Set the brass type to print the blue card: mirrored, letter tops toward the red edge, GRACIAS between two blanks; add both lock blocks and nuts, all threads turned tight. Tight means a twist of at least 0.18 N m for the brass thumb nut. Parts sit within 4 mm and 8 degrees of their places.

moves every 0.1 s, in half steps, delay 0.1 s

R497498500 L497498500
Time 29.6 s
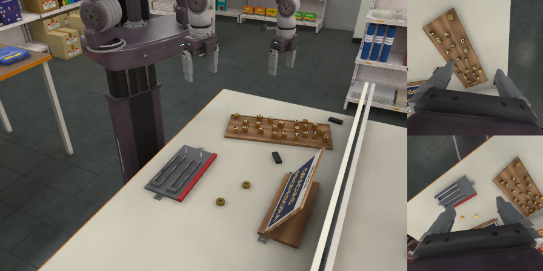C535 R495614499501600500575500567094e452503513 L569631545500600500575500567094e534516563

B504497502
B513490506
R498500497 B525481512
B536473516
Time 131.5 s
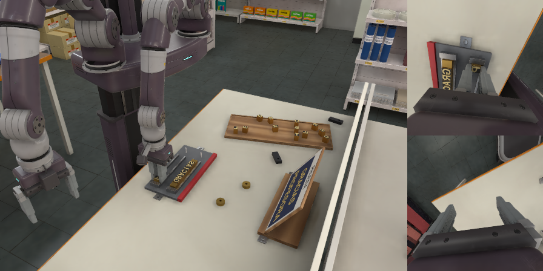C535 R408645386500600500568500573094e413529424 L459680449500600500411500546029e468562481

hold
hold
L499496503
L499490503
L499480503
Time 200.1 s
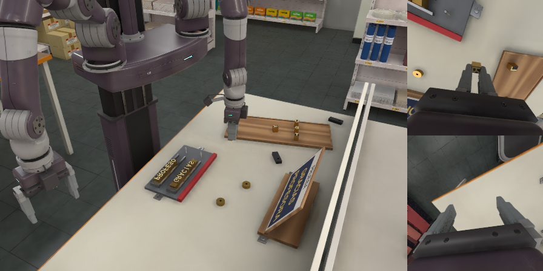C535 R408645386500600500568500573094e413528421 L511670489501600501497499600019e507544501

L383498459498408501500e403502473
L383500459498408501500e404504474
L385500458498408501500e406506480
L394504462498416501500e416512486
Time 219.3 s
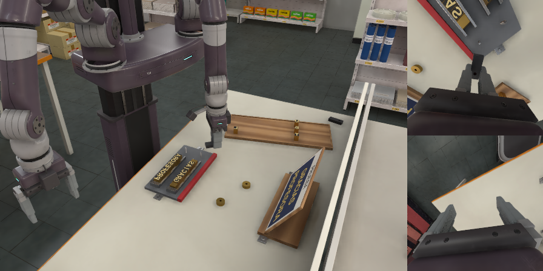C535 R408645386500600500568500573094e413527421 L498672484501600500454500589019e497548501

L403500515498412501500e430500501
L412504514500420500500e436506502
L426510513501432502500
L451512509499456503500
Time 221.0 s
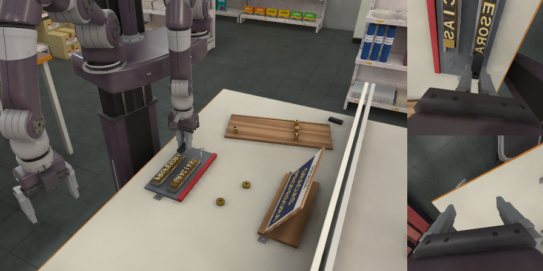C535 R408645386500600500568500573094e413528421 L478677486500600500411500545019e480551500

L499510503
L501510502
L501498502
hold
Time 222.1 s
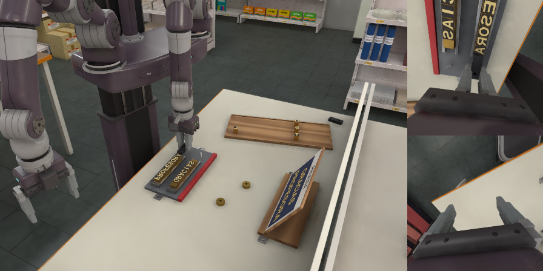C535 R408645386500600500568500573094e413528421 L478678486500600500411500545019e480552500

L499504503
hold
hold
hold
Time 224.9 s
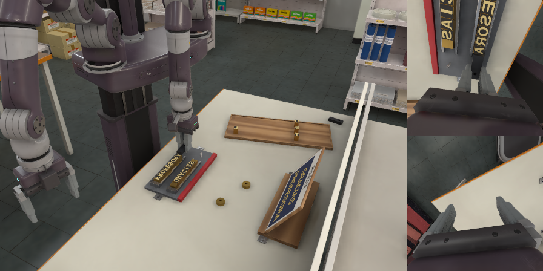C535 R408645386500600500568500573094e413528421 L478678486500600501411500545019e480552500

L498504504498502501500
L500504504
L503502505
L504502507
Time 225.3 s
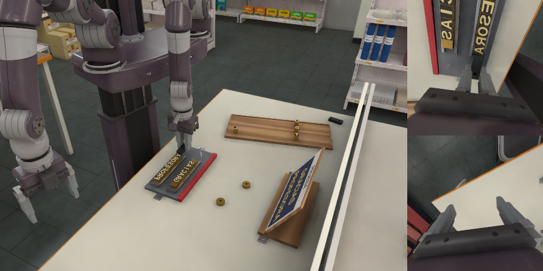C535 R407645386500600500568500573094e413528421 L478678487500600500411500546019e480552500

L506504506
L506504506
L504502502
hold
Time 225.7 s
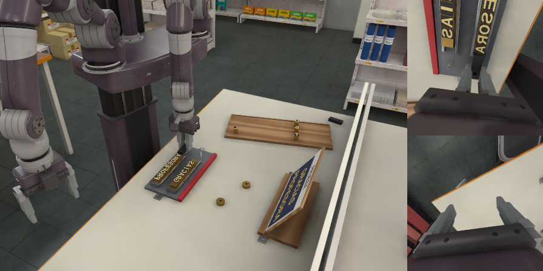C535 R408645386500600500568500573094e413528421 L479678487500600500411500546019e481552500

L501500502
L499504503
L499504503
L501504502
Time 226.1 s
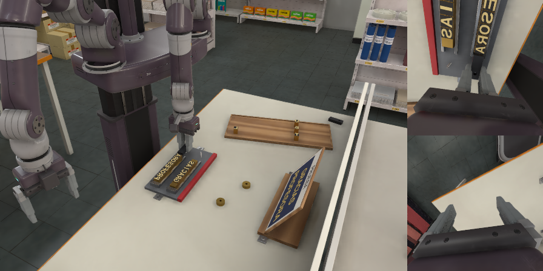C535 R408645386500600500568500573094e413528421 L479679487500600500411500546019e481553500

L501504502
L499504503
L499504503
hold
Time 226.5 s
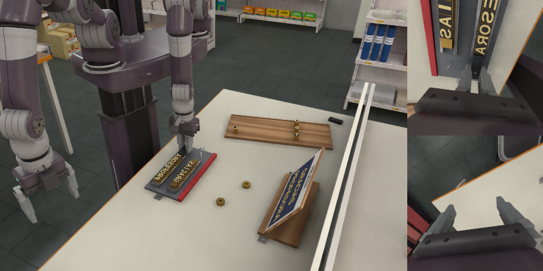C535 R408645386500600500568500573094e413528421 L479680487500600500411500546019e481554500

L501502502
L499504503
L499504503
L501504502
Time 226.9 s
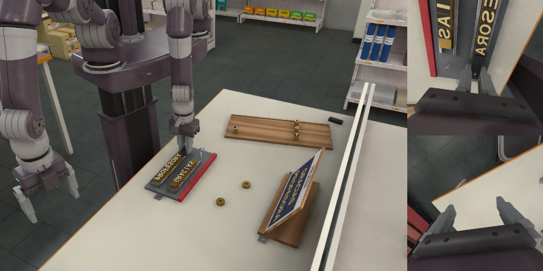C535 R408645386500600500568500573094e413528421 L479681487500600500411500546019e480555499

L501504502
L499504503
L499504503
hold
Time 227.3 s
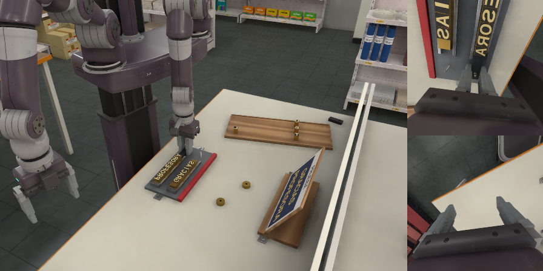C535 R408645386500600500568500573094e413528421 L479683487500600500411500546019e480557499

L501502502
L501504502
L499506503
hold
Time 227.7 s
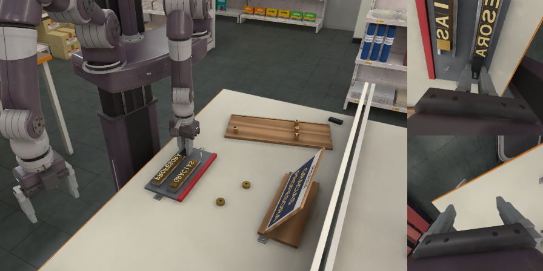C535 R408645386500600500568500573094e413528421 L479683487500600499411500546019e481557499

L500506504501500502500
hold
L500504504499500503500
L499502503498500504500
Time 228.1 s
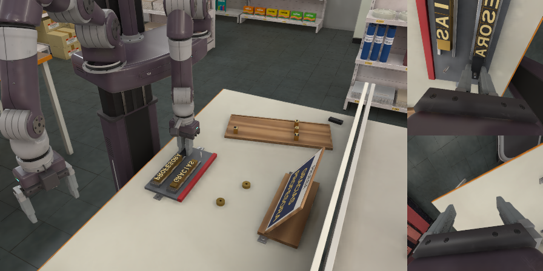C535 R408645386500600500568500573094e413528421 L479683487499600498411500546019e481557501

hold
L501498502500500500500
hold
hold
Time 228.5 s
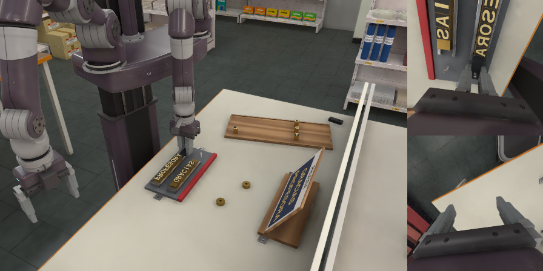C535 R408645386500600500568500573094e413528421 L479683487499600498411500546019e481558503

hold
hold
Re499504498 L501498502501500497511e492494460
Re500502500 L502498503502500496500e487490433
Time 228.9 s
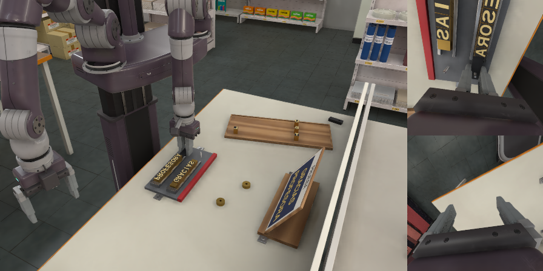C535 R408645386500600500568500573094e413528421 L479683487499600498411500546025e481557500

L500498504503500498500e490494457
L499496503e495496489
Re500500500 L500486504e498486497
Re501502502 L500474504e500474496
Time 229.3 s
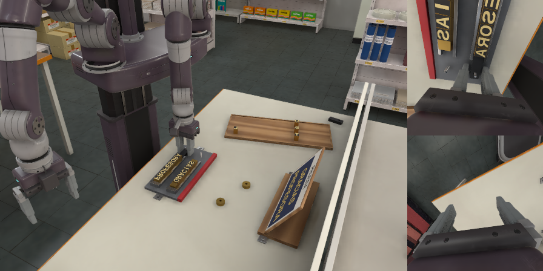C535 R408645386500600500568500573094e413527421 L479682487500600500411501546030e480555494

Re497502502 L500462504e499464498
Re497504499 L503458505e502460503
L518466510500506500500e516468507
Re500500500 L541480517500514500500e536480501
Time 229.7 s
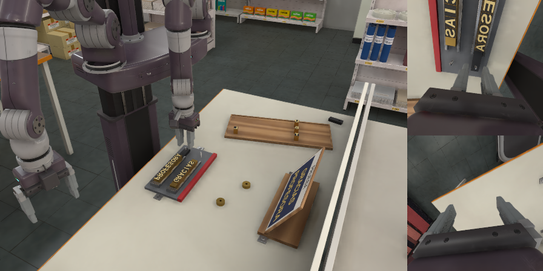C535 R407645386500600500568500573094e413528421 L482673488500600499413501549030e481547495

L574492529500524500500
L601498539500534500505
L617498545500538500500
L623500547500540500500
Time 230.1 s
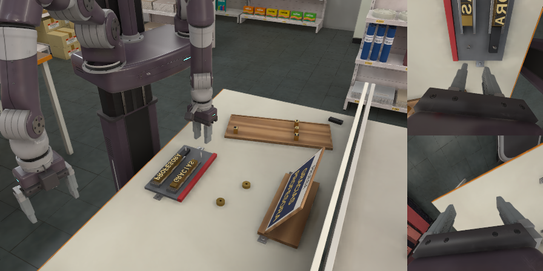C535 R408645386500600500568500573094e413528422 L501673494500600499425500566035e501546497

L625500547500542500500
L624500548501542497500
L623500547501540497500
Re498502501 L624498546499540498500e607502552
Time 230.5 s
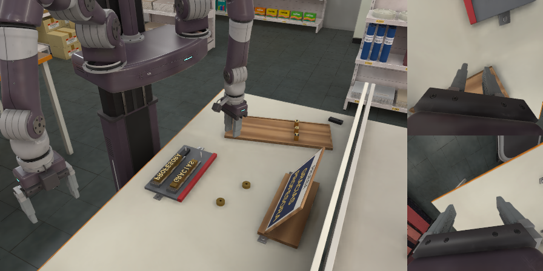C535 R408645386500600500568500573094e413528421 L528673504500600500449500586035e526546509

Re501502502 L625500547499542498500e607502547
Re502502499 L627502546502542499500e582506560
L629500545502542499500e563510567
Re500498500 L631496544500540500500e548514571
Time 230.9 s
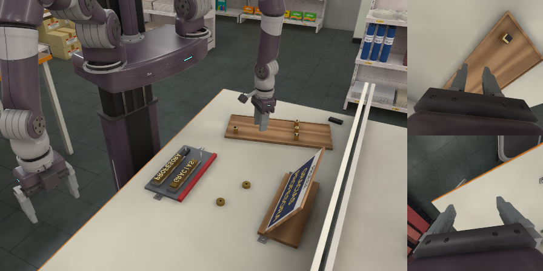C535 R408645386500600500568500573094e413528422 L559673515499600500481500598035e546547521

L631496544499540498500
L628498548500542496500
L631500549499542491500
L634500546499542484500
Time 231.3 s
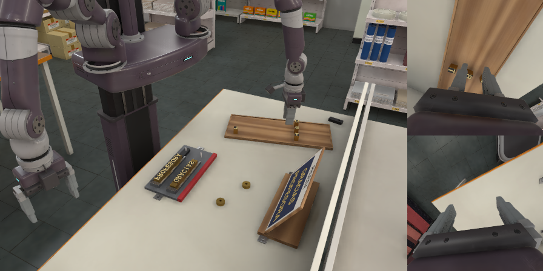C535 R408645386500600500568500573094e413528422 L584673524502600499509501600035e555552534

L633500545497540480500
L631498544496540479500
L632498543495542480500
L629498542495540484500
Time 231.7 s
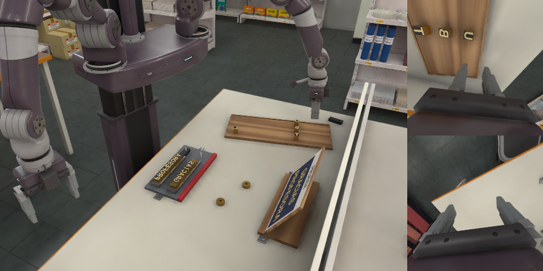C535 R408645386500600500568500573094e413528422 L612672533514599493539501592035e562561545

L616502539495536489500
L597508532496530493500
L564510520497520495500
L532510511500512496500
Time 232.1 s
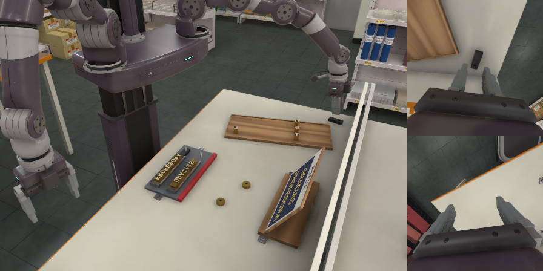C535 R408645386500600500568500573094e413528422 L633674540516598487558501582035e565580552

hold
hold
L499498498
hold
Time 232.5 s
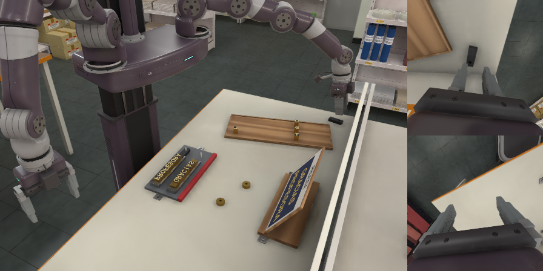C535 R408645386500600500568500573094e413528422 L634675540517598487560500580035e565583552

L498500501
L494504499
L490508495500502500500
L487510494500504500500
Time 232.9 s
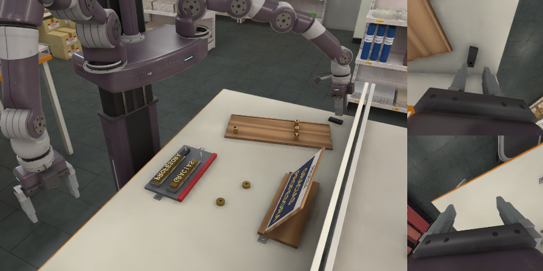C535 R408645386500600500568500573094e413528422 L633676539517598487560500580035e565583551

L487510494500504500500
L491512496500504500500
L492514498
L494516499
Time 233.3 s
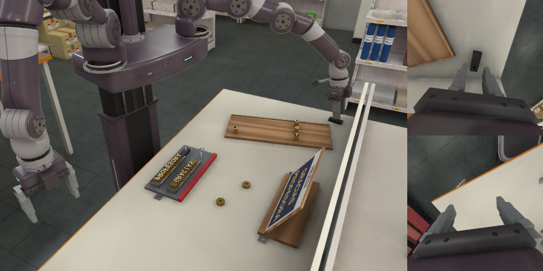C535 R408645386500600500568500573094e413528422 L631679538516598487562500578035e565584551

L497518499
L498516501
L499512503
L499506503
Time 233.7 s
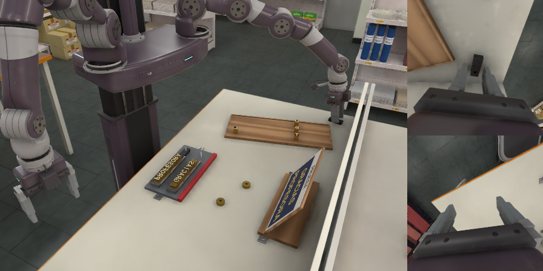C535 R408645386500600500568500573094e413528422 L631683538516598487562500578035e564589551

hold
L498498501
L498498501500500500464
L498498501
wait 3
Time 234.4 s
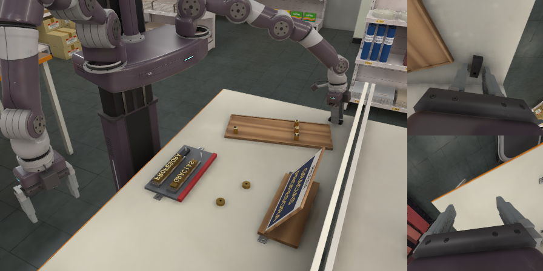C535 R408645386500600500568500573094e413528422 L631683538516598487562500578019e564589551

hold
L498494501
L498488501
L495482503
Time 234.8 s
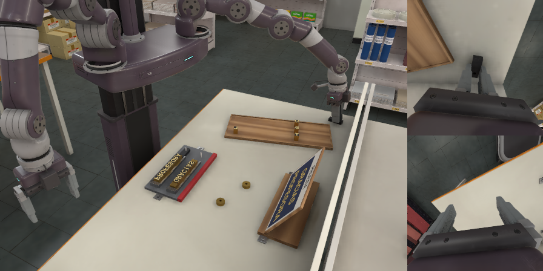C535 R408645386500600500568500573094e413528422 L631682538516598487562500578019e564588551

L484484508
L463488513
L440492521498502501500
L425496527
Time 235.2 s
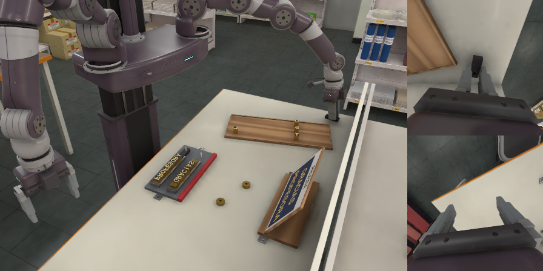C535 R408645386500600500568500573094e413528422 L624680541517598487563500578019e564576552

L422500529
L433504525
L458506516
L479508508
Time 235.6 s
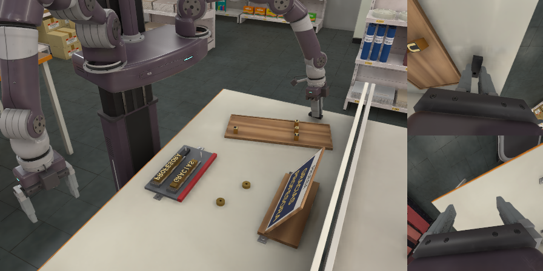C535 R408645386500600500568500573094e413528422 L610681546516598487563500578019e562568555

L492508502
L498506501
L498504501
hold
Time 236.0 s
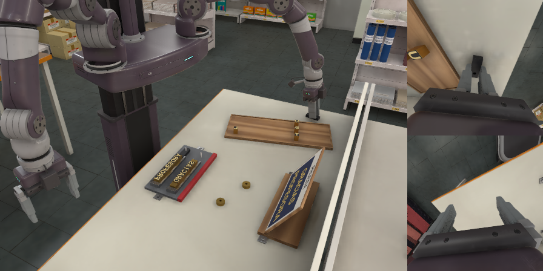C535 R408645386500600500568500573094e413528422 L610683546516598487563500578019e562569555

L498500501
hold
hold
L498498501500500500516
hold
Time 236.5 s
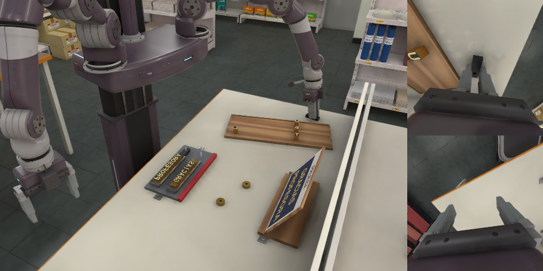C535 R408645386500600500568500573094e413528422 L610683546516598487563500578019e562569555

L498496501
L498494501
L498486501
L498476501
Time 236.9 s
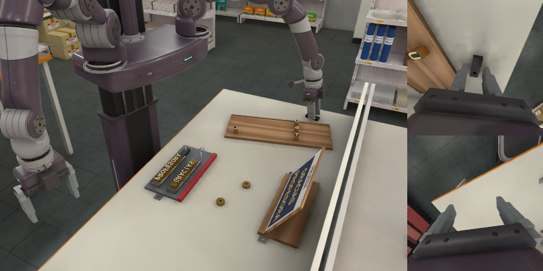C535 R408645386500600500568500573094e413528422 L610682546516598487563500578035e562568555

L499468503
L499466503
L500476500503500505500
L503490498509500511500
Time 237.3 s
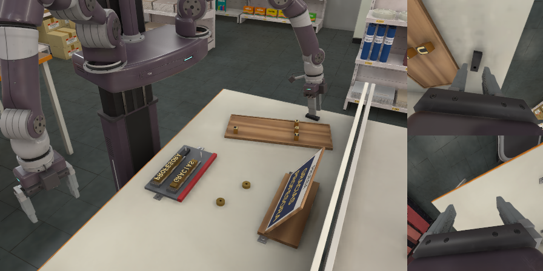C535 R408645386500600500568500573094e413528422 L610676546516598487563500578035e561563555

L503500498515500517500
L505500497517500520500
L504498500515500517500
L501498502509500511500
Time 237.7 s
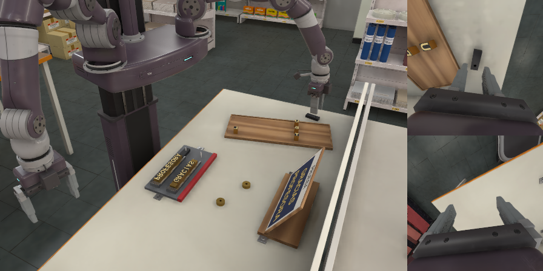C535 R408645386500600500568500573094e413528422 L611676545503600497563500578035e564567551

hold
hold
hold
hold
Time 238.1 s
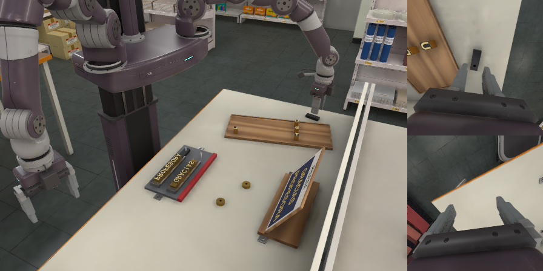C535 R408645386500600500568500573094e413528422 L611676545500600500563500578035e564568550

hold
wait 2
L497498499
hold
hold
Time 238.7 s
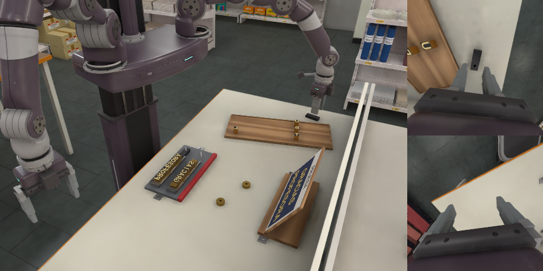C535 R408645386500600500568500573094e413528422 L611676545500600500563500578035e564568550

hold
L498506501
L498512501
L498516501
L497518499
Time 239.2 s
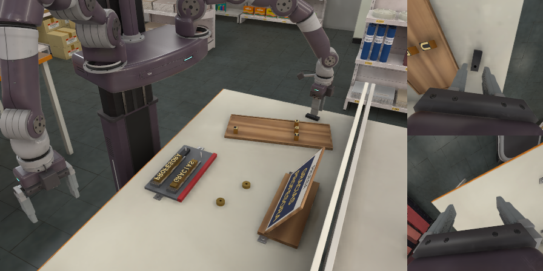C535 R408645386500600500568500573094e413528422 L611678545500600500563500578035e564570550

L500520500
L498520501
L498516501
L498512501
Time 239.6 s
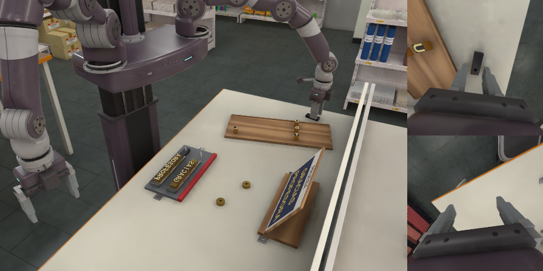C535 R408645386500600500568500573094e413528422 L611682545500600500563500578035e564574550

L498506501
L498502501500500500464
hold
hold
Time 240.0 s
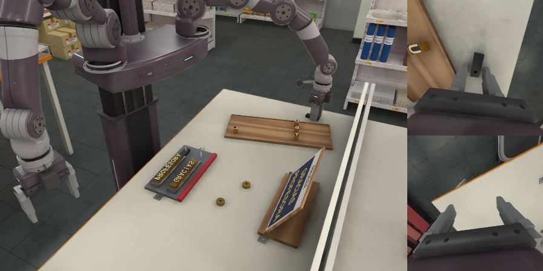C535 R408645386500600500568500573094e413528422 L611684545500600500563500578021e564576550

hold
L499496503
L499486503
L498474501
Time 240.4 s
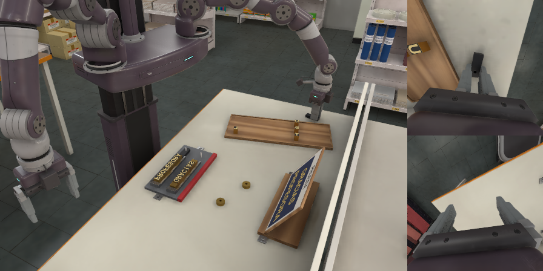C535 R408645386500600500568500573094e413528422 L611683545500600500563500578019e564575550

L498460501
L497452499
L485458495500496500500
L470472486500488500500
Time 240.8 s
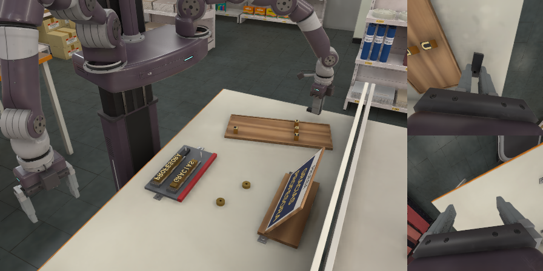C535 R408645386500600500568500573094e413528422 L610675544500600500562500579019e563565549

L443484469500476500500
L417494457501466502500
L399498447501458502500
L392498442498454501500
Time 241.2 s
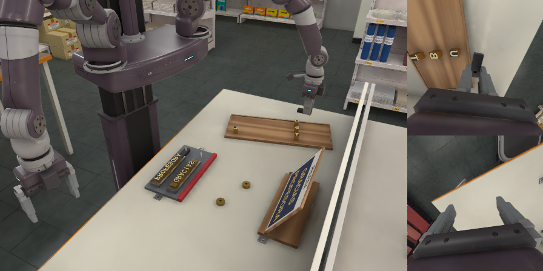C535 R408645386500600500568500573094e413528422 L594673535500600501541499591019e559556543

L389496442498454501500
L390498443498454501500
L390500443500452500500
L391498441501452502500
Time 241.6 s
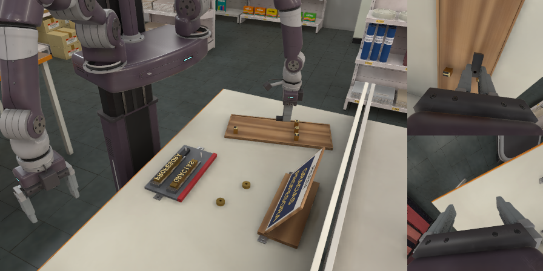C535 R408645386500600500568500573094e413528422 L570673523501600500507500600019e551549531

L391498441499454503500
L390500443498454501500
L390500443498454501500
L394498443500454500500
